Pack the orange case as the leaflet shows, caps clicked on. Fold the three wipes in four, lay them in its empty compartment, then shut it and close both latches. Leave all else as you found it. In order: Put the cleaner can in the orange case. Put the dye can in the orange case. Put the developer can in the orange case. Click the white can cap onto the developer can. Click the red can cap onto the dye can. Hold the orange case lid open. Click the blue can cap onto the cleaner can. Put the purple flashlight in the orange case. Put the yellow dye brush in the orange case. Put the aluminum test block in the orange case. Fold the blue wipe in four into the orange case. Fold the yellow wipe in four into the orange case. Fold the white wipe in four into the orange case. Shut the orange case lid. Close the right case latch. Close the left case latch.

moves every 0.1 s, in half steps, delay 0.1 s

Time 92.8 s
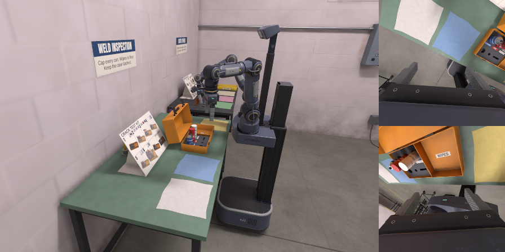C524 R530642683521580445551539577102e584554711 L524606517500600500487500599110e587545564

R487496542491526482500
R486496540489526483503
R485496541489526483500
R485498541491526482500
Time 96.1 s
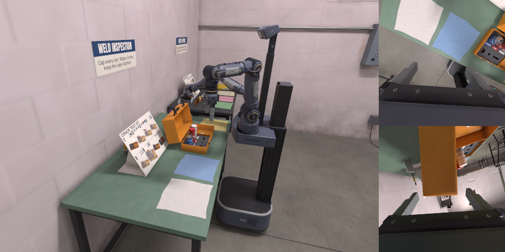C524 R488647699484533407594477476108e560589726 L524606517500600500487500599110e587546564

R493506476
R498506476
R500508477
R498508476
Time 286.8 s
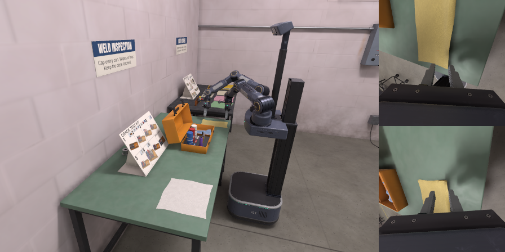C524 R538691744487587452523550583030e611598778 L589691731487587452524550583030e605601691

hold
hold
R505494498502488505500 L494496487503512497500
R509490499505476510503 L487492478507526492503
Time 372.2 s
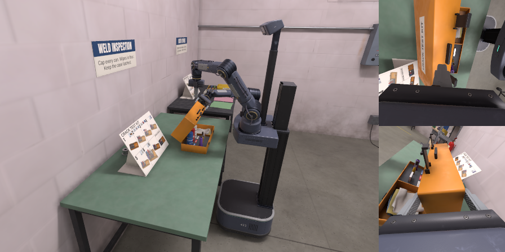C524 R521647680456527414423440521095e618636759 L510613635500600500597500475000e552550569

R531518492507498522500
R531520492507498522500
R531522492508500520500
R529524491508500520500
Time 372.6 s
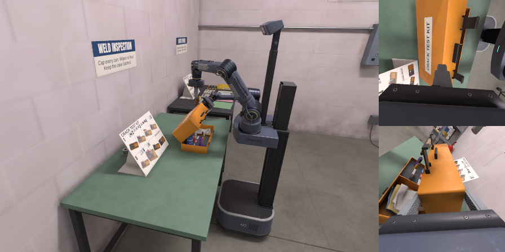C524 R528650678452523415434428518095e627643757 L510613635500600500597500475000e552550569

R526524492507500522500
R526524492507500522500
R524526493507500522500
R524526493507500522500
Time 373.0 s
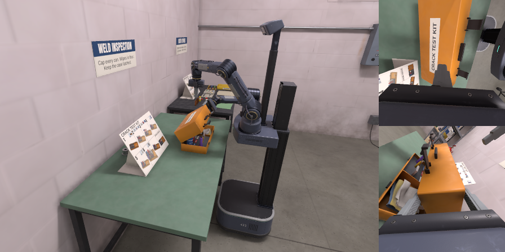C524 R534655677449518416447417514095e636652754 L510613635500600500597500475000e552550569

R522528493507502522500
R521530495507502522500
R519530494507500522500
R519530494507500522500
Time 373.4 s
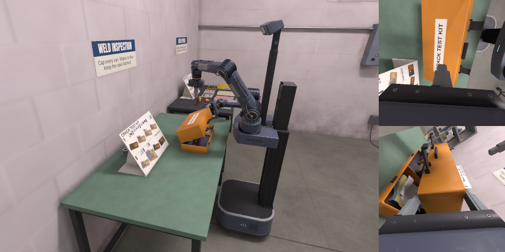C524 R539659675446514417459409511095e644661747 L510613635500600500597500475000e552550569

R517532495507500522500
R515532495507502522500
R512530496506502519500e523524470
R510526497505500517500e517512481
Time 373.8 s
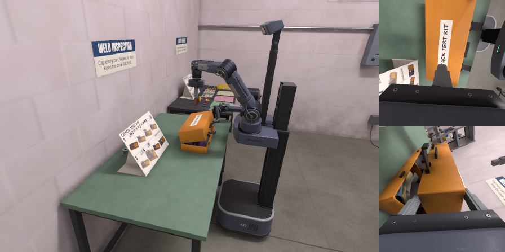C524 R543666674444508417477403506095e651670738 L510613635500600500597500475000e552550569

R505522498504500512500
R503518499503502510500
R501514498504502508500
R500510500502502505500
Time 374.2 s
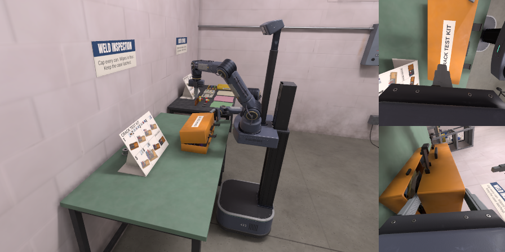C524 R545670674444504417487401504095e655673734 L510613635500600500597500475000e552550569

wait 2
R496502501
hold
R496502501500502500508
R498498499
R502492501500500500500
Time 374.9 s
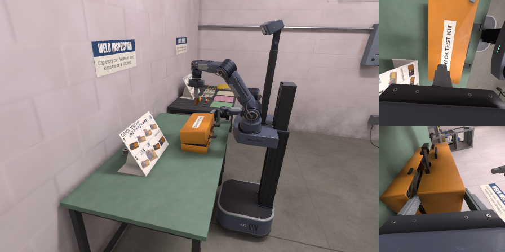C524 R546671674444504418489401503095e656675732 L510613635500600500597500475000e552550569

R504492501
R505492504
R507496505
R507502505
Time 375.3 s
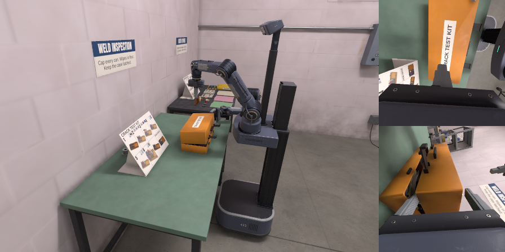C524 R546670674444504417489401503103e656674733 L510613635500600500597500475000e552550569

R507506505
R505506504
R504506506
R506504506
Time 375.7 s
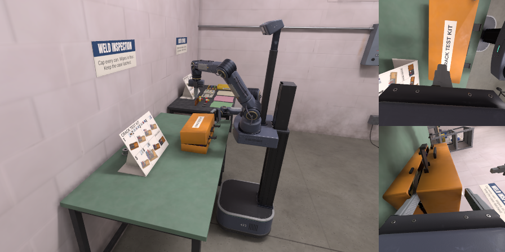C524 R547671675444504417489401503103e657674732 L510613635500600500597500475000e552550569

R509500510
R514498515
R518496521
R520494526
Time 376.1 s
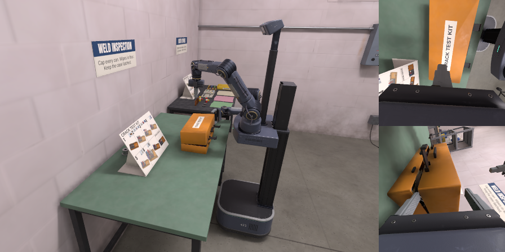C524 R549672678444504418489401503103e659674731 L510613635500600500597500475000e552550569

R523490531
R525488530
R517492519
hold
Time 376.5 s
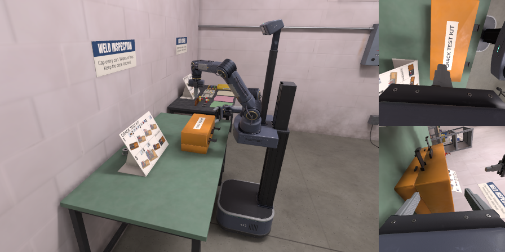C524 R553670685443504418489401503103e664671731 L510613635500600500597500475000e552550569

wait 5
R501500498
hold
hold
hold
B497502500
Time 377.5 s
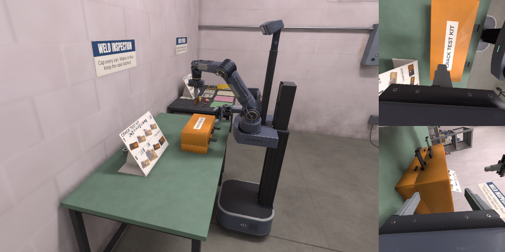C524 R553670685444504417489401503103e665671731 L510613635500600500597500475000e552550569

B488509500
B476518500
B465526500
B458531500
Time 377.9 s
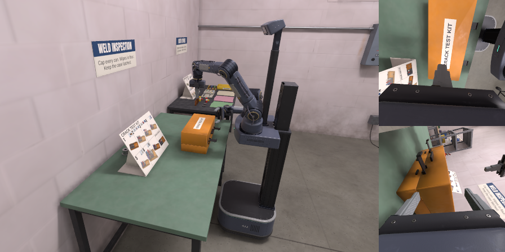C524 R557670681444504417489401503103e669670726 L513613631501600500597499475000e556550564

B454534500
B456532500
B461529500
R497500501 B469523500
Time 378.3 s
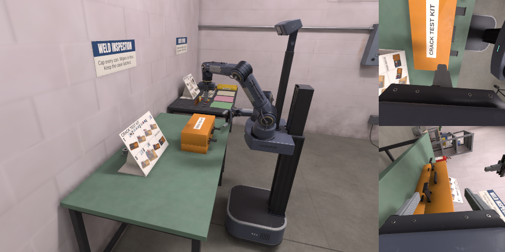C524 R572670661444504417489401503103e683670708 L529613611500600500597500475000e571550546

B479515500
B491507500
hold
hold
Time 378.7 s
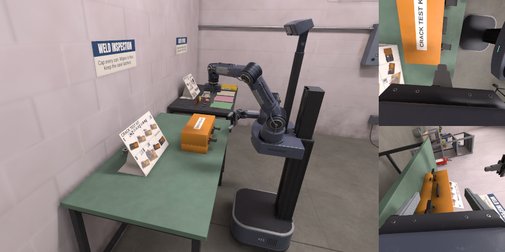C524 R580670651444504418489401503103e691671698 L537613602500600500597500475000e578550536

hold
hold
hold
hold
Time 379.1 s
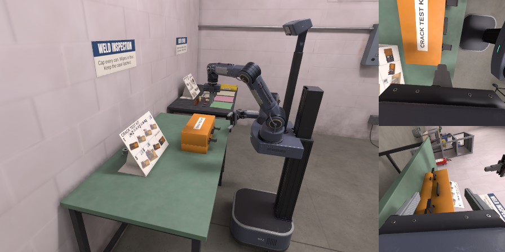C524 R579670652444504417489401503103e690671698 L536613603500600500597500475000e578550536

hold
R494498498503510492497 L491528520
R486498497505522485500 L479556541
R484498498509526482500 L474566548
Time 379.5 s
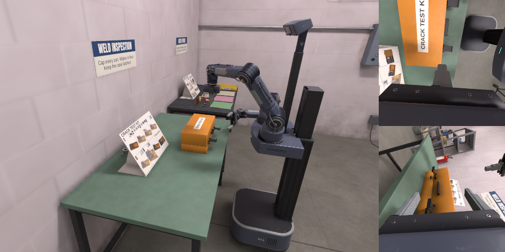C524 R578670652440507420485401502103e691670699 L535617606500600500597500475000e576551538

R486496497509526482500 L474566548
R486496497506526483497 L474564548
R486498497506528483500 L474564548
R488500498508526484497 L476560543
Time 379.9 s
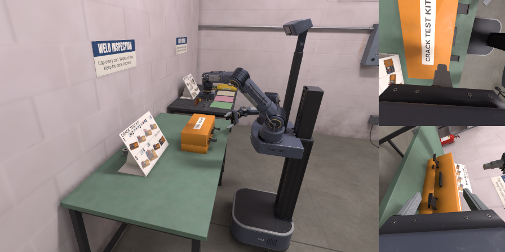C524 R574670652427520435472404501097e694660705 L528632617501600500597499475000e567559548

R490500499508524484500e448360588 L480556539
R493494485502516488497e398318595 L484546533
R495492485499512491500e360292578 L488534523
R492496506505516493497e368326538 L490526516
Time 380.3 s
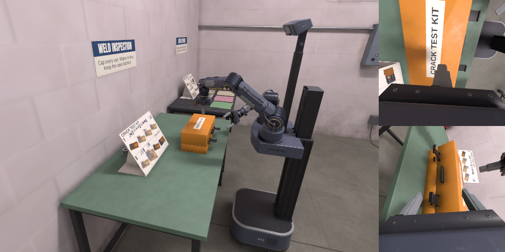C524 R572669650421531446462408503091e681630723 L524643625500600500597499475000e561567557

R492496512506516494500e402388508 L493526514
R489498507506518489497e417424496 L493530514
R487500502507522486500e404432489 L491536518
R484506498508524484497e395442484 L490540518
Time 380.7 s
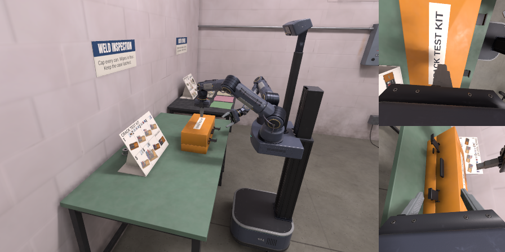C524 R570669651418538458456410505085e658602727 L522650629500600500597500475000e559572562

R481510500507524486500 L493538513
R481512500505522485497 L497534508
R482514498505522485500 L500530506
R480514497507522486497 L499524504
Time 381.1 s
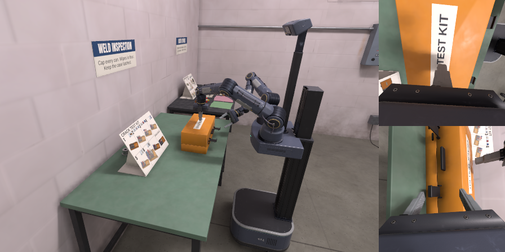C524 R566672652417550474447416509079e637592723 L520659632500600500597500475000e556577566

R477516498505520485500 L499522502
R477516498505520485497 L500516500
R479516499505522485500 L500512500
R484514498506518489497 L501510498
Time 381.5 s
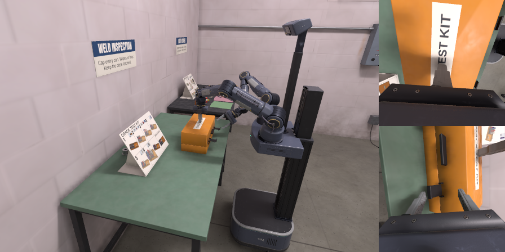C524 R561675652420559490440421514073e621589716 L519663633500600500597500475000e555580567

R490514499e473512493 L503510499
R494514500501502498497e492518504 L503508497
R495512502
R493508502499500502497
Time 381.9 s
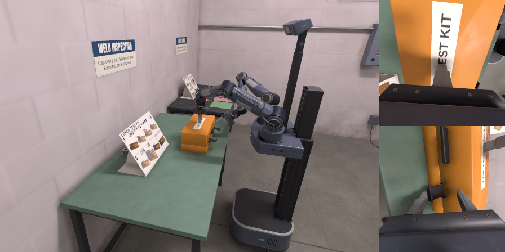C524 R559679652422563495437424517067e613591713 L519664633500600500597500475000e555580568

R493502502501500503500
R493498502501500503497
hold
R493496502502500505497
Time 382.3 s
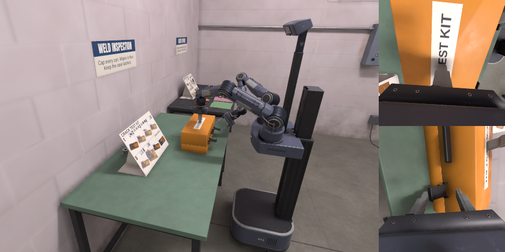C524 R559680652423564495437425517063e613592713 L519664633500600500597500475000e555580568

hold
R490496503501500503497
hold
R490494503502500505497
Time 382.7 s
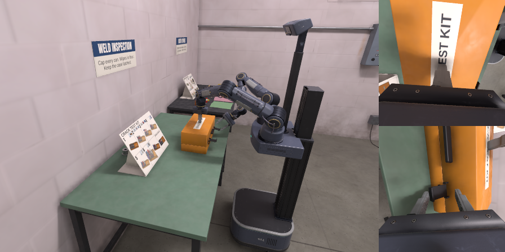C524 R559680652424564495436425517059e613592713 L519664633500600500597500475000e555580568

hold
R489494502502500505497
hold
R489494502502500507497
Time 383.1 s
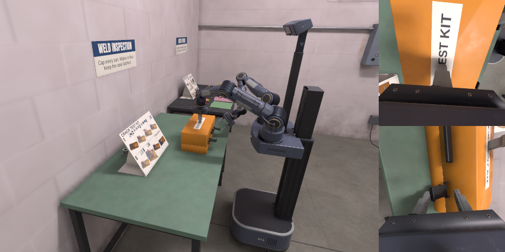C524 R559680651424565495436425517055e613592713 L519664633500600500597500475000e555580568

hold
R486494504502500507497
hold
R486494504502500505497
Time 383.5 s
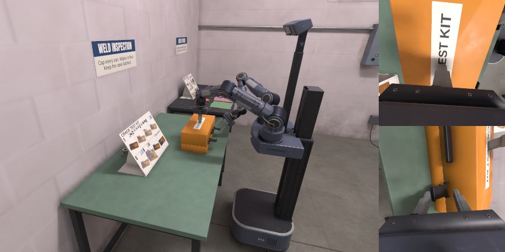C524 R560680651424564495436425517051e613592713 L519664633500600500597500475000e555580568

hold
R487494502504500508497
hold
R489496502502498507518
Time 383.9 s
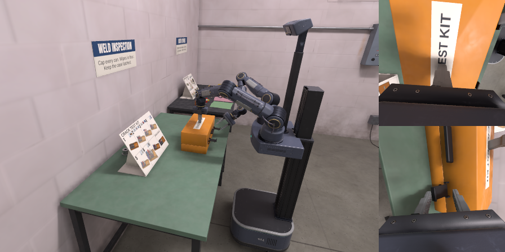C524 R560680652424565495436425517048e613591713 L519664633500600500597500475000e555580568

R494498500
R496498499
hold
R504496499
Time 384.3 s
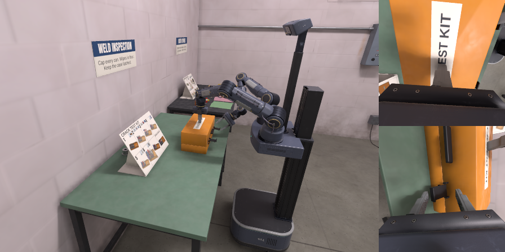C524 R559680652423563495437424516066e613592713 L519664633500600500597500475000e555580568

R511490500
R515484499
R518480498
R518480498500500500497
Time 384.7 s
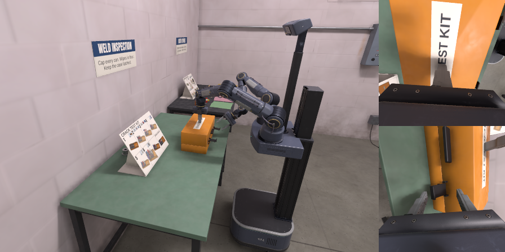C524 R561678652422562495438423516066e614591714 L519664633500600500597500475000e555580568

R511482498
R505488498
hold
R501498498
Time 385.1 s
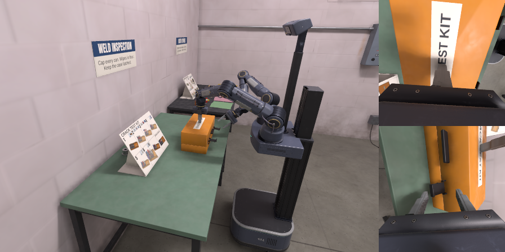C524 R563675652422562495438424516063e616587713 L519664633500600500597500475000e555580568

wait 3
R501498498500500500497
hold
hold
R503500499500500500460
R503500499500500500460
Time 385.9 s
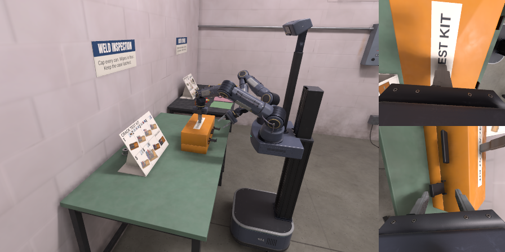C524 R563675652422563495438424516060e616587713 L519664633500600500597500475000e555580568

R501498498500500500460
R501498498502500501469e501506503
hold
hold
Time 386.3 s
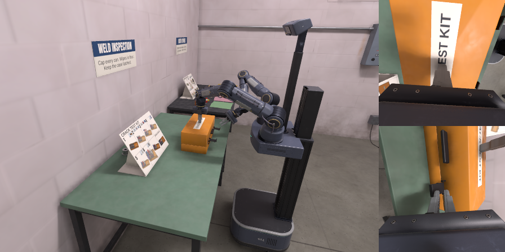C524 R563675652422562495438423516002e616588713 L519664633500600500597500475000e555580568

hold
hold
R484506498 L505510498
R466512499 L505512498
R475518500 L505514498
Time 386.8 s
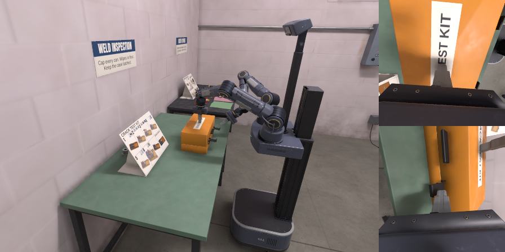C524 R563675652422562495438423516000e615588713 L519664633500600500597500475000e555580568

R494522500
R501522498
R501520498
R501516498e497526508
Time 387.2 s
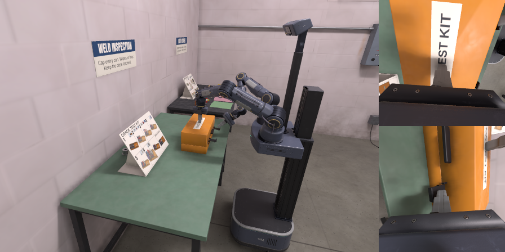C524 R558680652422562495438423516000e612593713 L519664633499600500597501475000e555580568

R503514499
R501512498
R500514500
R498514499
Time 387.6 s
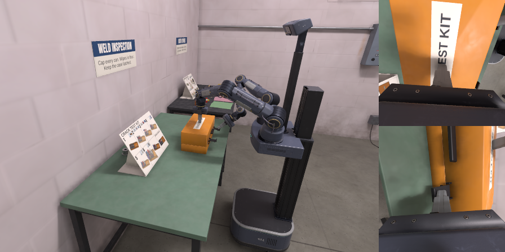C524 R558684652422562495438423516000e612598714 L519664633499600500597501475000e555580568

R498514499
R498514499
R498516499
R498518499
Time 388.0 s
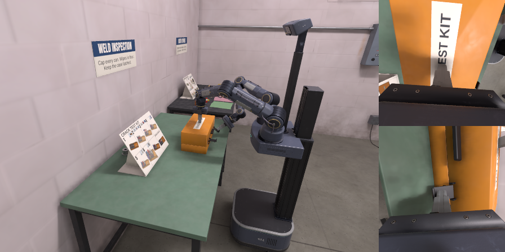C524 R558687652422562495438423516000e611601714 L519664633500600500597501475000e555580568

R498520499
R500518500
R500514500e502520505
R500516500
